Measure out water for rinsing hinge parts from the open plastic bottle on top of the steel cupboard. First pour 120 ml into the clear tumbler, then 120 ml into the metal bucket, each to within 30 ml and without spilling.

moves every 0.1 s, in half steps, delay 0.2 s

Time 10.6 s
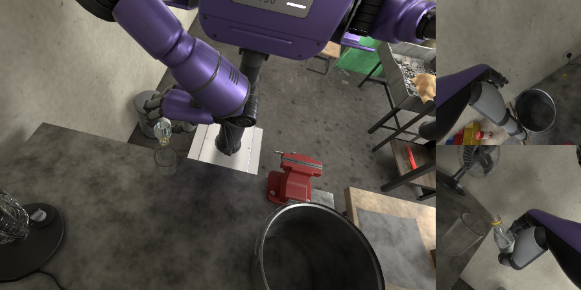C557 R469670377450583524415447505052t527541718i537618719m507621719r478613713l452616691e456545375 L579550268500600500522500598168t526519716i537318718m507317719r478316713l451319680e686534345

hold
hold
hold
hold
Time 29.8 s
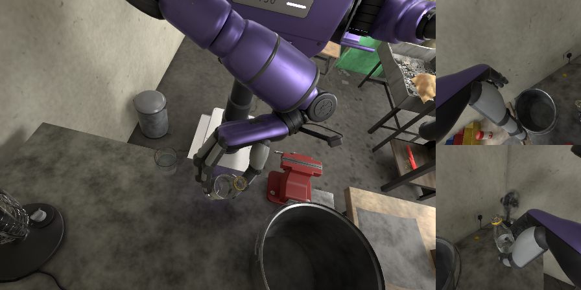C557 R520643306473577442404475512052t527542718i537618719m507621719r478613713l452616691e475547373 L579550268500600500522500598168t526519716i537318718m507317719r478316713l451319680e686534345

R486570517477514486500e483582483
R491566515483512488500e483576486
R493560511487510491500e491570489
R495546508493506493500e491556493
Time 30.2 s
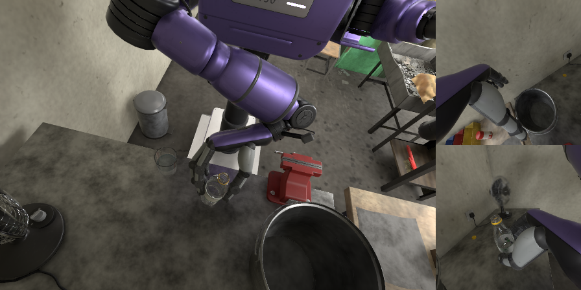C557 R517658308475568431404491526052t527542718i537618719m507621719r478613713l452616691e471562370 L579550268500600500522500598168t526519716i537318718m507317719r478316713l451319680e686534345

R500534504496502496500e490546495
R502524504
R500512500500502498500
R502512504
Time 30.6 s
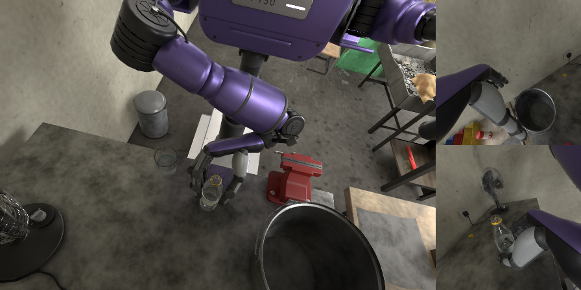C557 R516668309475564427405497530052t527542718i537618719m507621719r478613713l452616691e470571368 L579550268500600500521500598168t526519716i537318718m507317719r478316713l451319680e686534345

R502506502
R500502502
R500498504
hold
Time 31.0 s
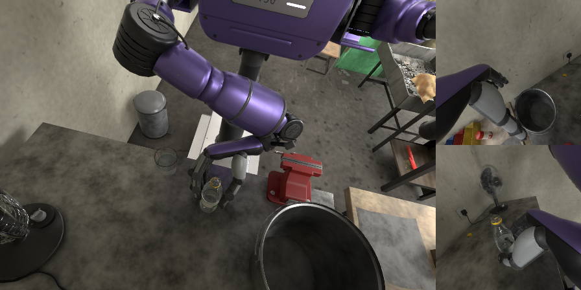C557 R516671308475565428405497531052t527542717i537618719m507621719r478613713l452616691e471573368 L579550268500600500522500598168t526519716i537318718m507317719r478316713l451319680e686534345

R500498504498498500500
hold
hold
R502498502t501519496i500489498m500493498
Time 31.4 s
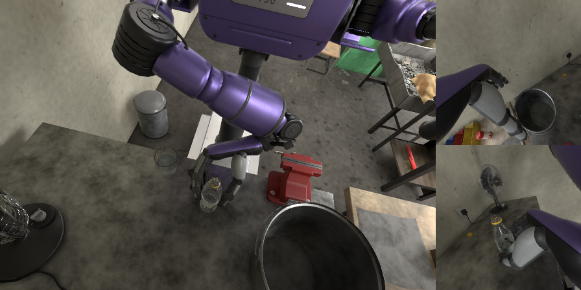C557 R516671308476564427405498530052t527542717i537618719m507621719r478613713l452616691e470573368 L579550268500600500522500598168t526519716i537318718m507317719r478316713l451319680e686534345

Rt500506499i500496499m500498499
Rt500499500i500501500m500501500r500501500l500501500
Rt500498500i500502500m500502500r500503500l500503500
Rt500498500i500503500m500503500r500504500l500504500
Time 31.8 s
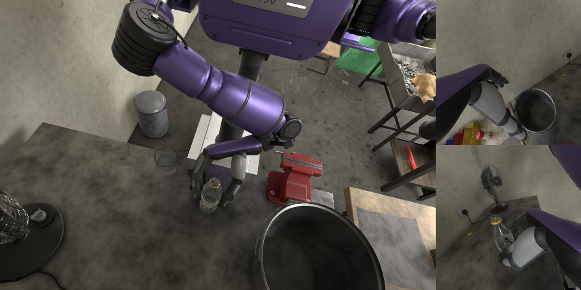C557 R516671308476564427405498530054t527540718i537619720m507622720r478613713l452616691e470573368 L579550268500600500522500598168t526519716i537318718m507317719r478316713l451319680e686534345

Rt500497500i500503500m500504500r500505500l500505500
Rt500489500i500514500m500511500r500519500l500519500
Rt499482500i500520500m500517500r500522500l500523500
Ri500517500m500515500r500517500l501516500
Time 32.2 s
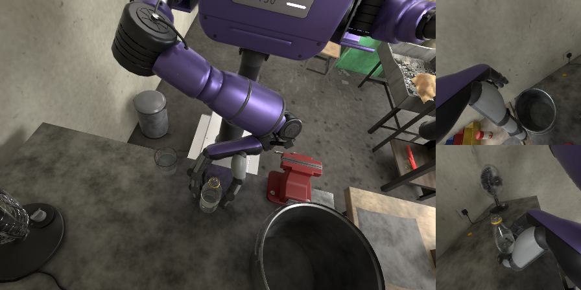C557 R516671308476564427405498530063t527537718i537624720m507627720r478619713l452623691e470573368 L579550268500600500522500598168t526519716i537318718m507317719r478316713l451319680e686534345

Rr500512500l500509500
Rl500506500
hold
hold
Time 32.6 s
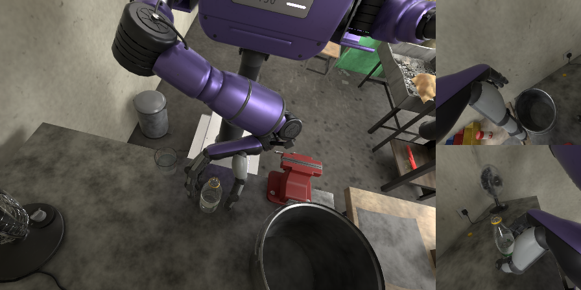C557 R516671308476564427405498530097t526520718i537644720m507644720r478643713l452646691e470573368 L579550268500600500522500598168t526519716i537318718m507317719r478316713l451319680e686534345

hold
hold
hold
hold
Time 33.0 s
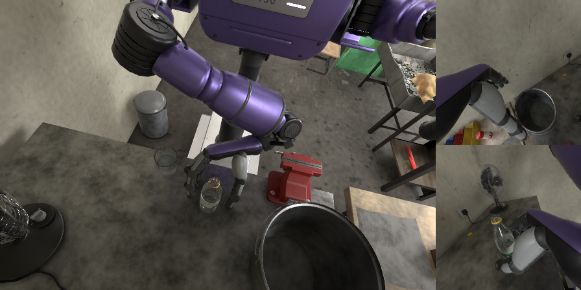C557 R516671308476564427405498530098t526520718i537644720m507644720r478645713l452648691e470573368 L579550268500600500522500598168t526519716i537318718m507317719r478316713l451319680e686534345

hold
hold
hold
R502498504
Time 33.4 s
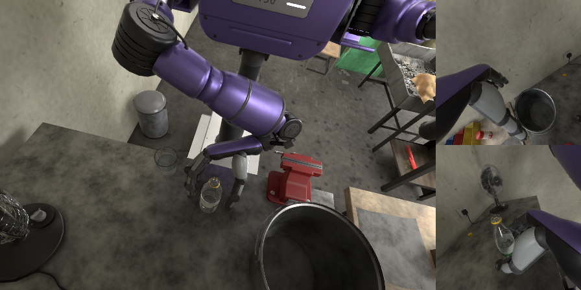C557 R516671308476564427405498530098t526520718i537644720m507644720r478645713l452648691e470573368 L579550268500600500522500598168t526519716i537318718m507317719r478316713l451319680e686534345

R505496514
R508494525e506500501
R511492537e516488501 Le483508490
R516488550500502500500e520478502
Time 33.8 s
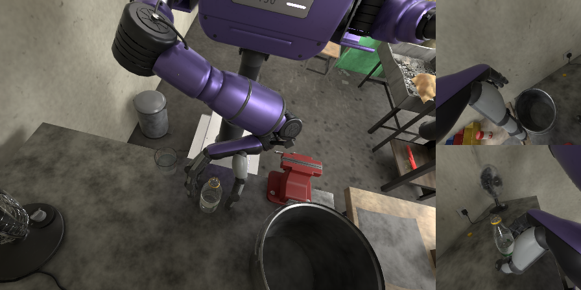C557 R516670310476564427405498530098t526520718i537644720m507644720r478645713l452648691e471572368 L579550268500600500522500598168t526519716i537318718m507317719r478316713l451319680e686534345

R521488562e526474502
R524486568e532472503
R522484566e532476503
R521490562e532486503
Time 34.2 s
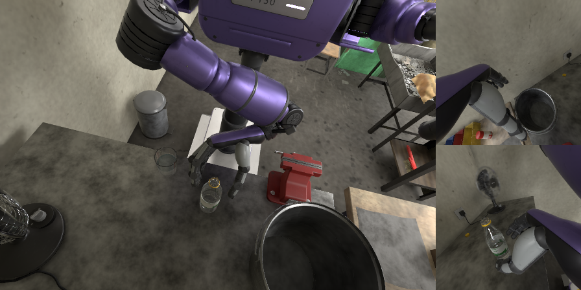C557 R520668321477563426404499529098t526520718i537644720m507644720r478645713l452648691e477565369 L579550268500600500522500598168t526519716i537318718m507317719r478316713l451319680e686534345

R516492548e522490502
R513494533e512494501
R508496519e504500500
R503498508e498502500
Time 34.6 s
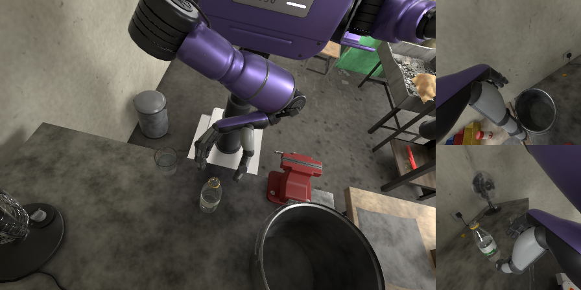C557 R524666333476563426405499530098t526520718i537644720m507644720r478645713l452648691e483561370 L579550268500600500522500598168t526519716i537318718m507317719r478316713l451319680e687534345

hold
hold
hold
hold
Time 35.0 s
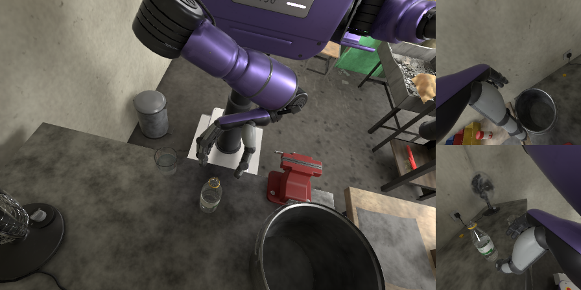C557 R524666334476564427405498530098t526520718i537644720m507644720r478645713l452648691e484560370 L579550268500600500522500598168t526519716i537318718m507317719r478316713l451319680e686534345

R502500504
hold
hold
hold
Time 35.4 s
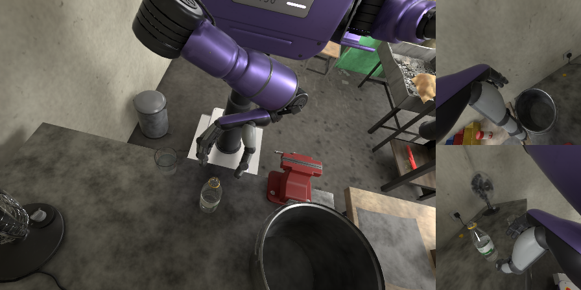C557 R524666335475564427405498530098t526520718i537644720m507644720r478645713l452648691e484560370 L579550268500600500522500598168t526519716i537318718m507317719r478316713l451319680e686534345

hold
hold
hold
hold
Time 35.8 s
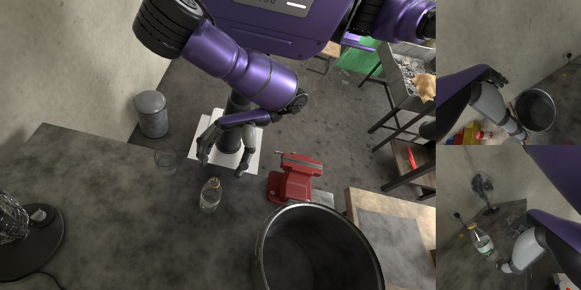C557 R524666335475564427405498530098t526520718i537644720m507644720r478645713l452648691e484560370 L579550268500600500522500598168t526519716i537318718m507317719r478316713l451319680e686534345

hold
hold
hold
hold
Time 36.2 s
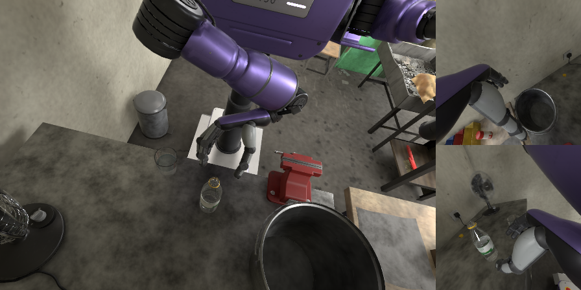C557 R524666335476564427405498530098t526520718i537644720m507644720r478645713l452648691e484560370 L579550268500600500522500598168t526519716i537318718m507317719r478316713l451319680e686534345

hold
hold
hold
hold
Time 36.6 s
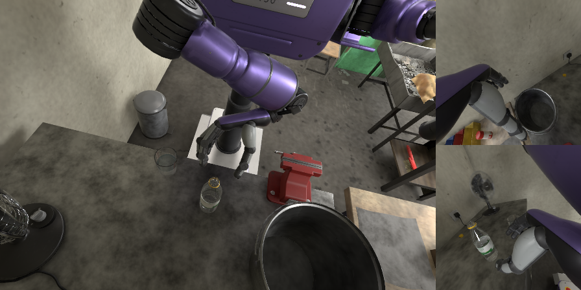C557 R524666335475564427405498530098t526520718i537644720m507644720r478645713l452648691e484560370 L579550268500600500522500598168t526519716i537318718m507317719r478316713l451319680e686534345

hold
hold
hold
hold
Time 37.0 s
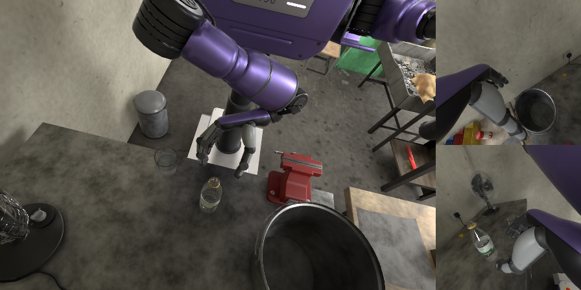C557 R524666335475564427405498530098t526520718i537644720m507644720r478645713l452648691e484560370 L579550268500600500522500598168t526519716i537318718m507317719r478316713l451319680e686534345

done
